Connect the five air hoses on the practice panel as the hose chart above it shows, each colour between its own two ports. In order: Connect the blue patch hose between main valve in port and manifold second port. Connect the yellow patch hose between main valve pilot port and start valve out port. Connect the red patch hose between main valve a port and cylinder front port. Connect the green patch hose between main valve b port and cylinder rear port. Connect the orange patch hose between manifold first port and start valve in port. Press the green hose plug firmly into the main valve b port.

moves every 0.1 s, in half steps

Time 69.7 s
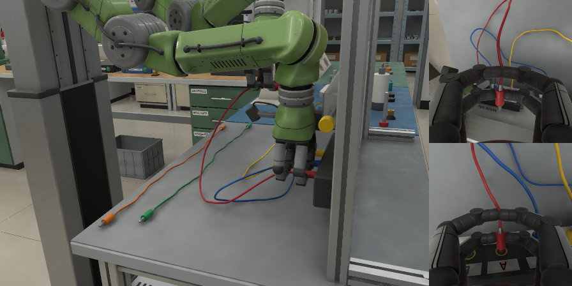C520 R535581418503600508540491591000t519494629i518504629m482511628r482488628e462517444 L524547449490597477537525589000t518506629i518496629m482489628r482511628e483512520

R516496493
R516494493
R516492493
R516492493
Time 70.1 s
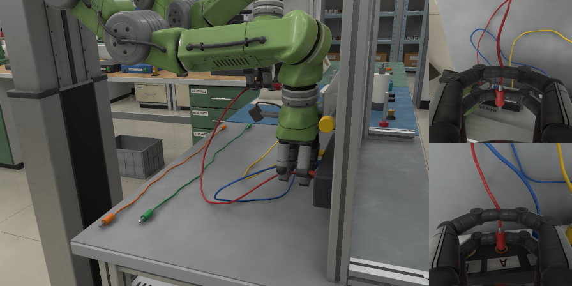C520 R536581417503600508541491591000t519494629i518504629m482511628r482488628e464516443 L523547450490597477537525589000t518506629i518496629m482489628r482511628e484512520

R516490493
Lm500527481
R504494499
R498496502
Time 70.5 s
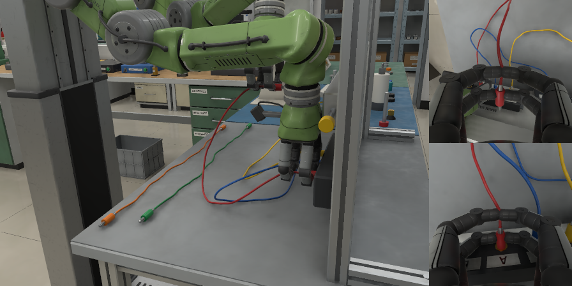C520 R537581417503600508540491591000t519494629i518504629m482511628r482488628e464516443 L524547449490597477537525589000t518506629i518496629m482489628r482511628e484512520

R497498504
R495500503
hold
hold
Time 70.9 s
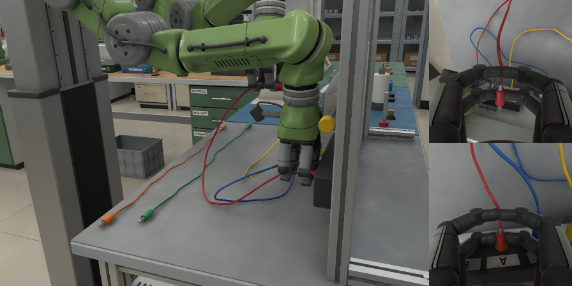C520 R537581417504600508540491591000t519494629i518504629m482511628r482488628e463517444 L524547449490597477537526589000t518506629i518496628m482489629r482511628e484512520

Rr500526482
R500500502t499510492i500483487m500481488r500520488
Rt500498499i500500497m500495497r500505497
Rt500489502i500513502m500506502r500494502
Rt500487502i500516502m500508502r500492502
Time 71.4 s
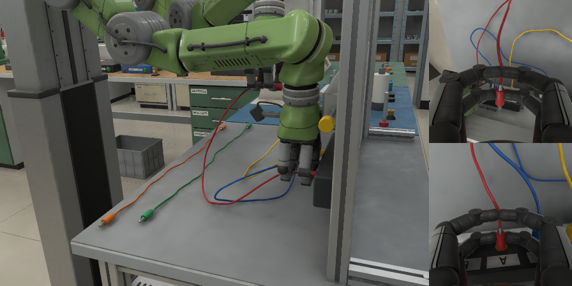C520 R537581417504600508540491591000t519492628i518504628m482512629r482488629e464516443 L524547449490597477537526589000t518506629i518496628m482489629r482511628e483512520

Rt499487502i500517502m500508502r500492502
R500498502t499495501i500508501r500495501
R497494504i500502500m500502500r500499500
R487484506498504500500t500502500m500499500
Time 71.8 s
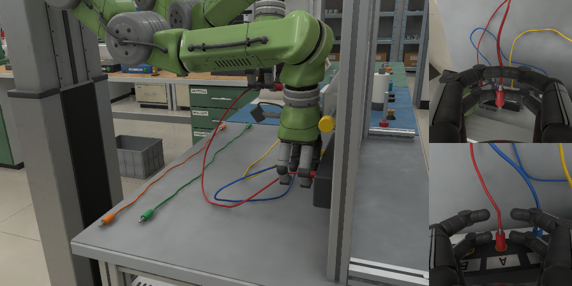C520 R537581417503600508540491591025t518480631i518521630m482520631r482480631e464516444 L524547449490597477537525589000t518506629i518496628m482489629r482511628e483512520

R474474509498508500500i500498500m500499500
R456464518498514500500r500501500 L497498504
R440462526498520502500
R429470534498530502500
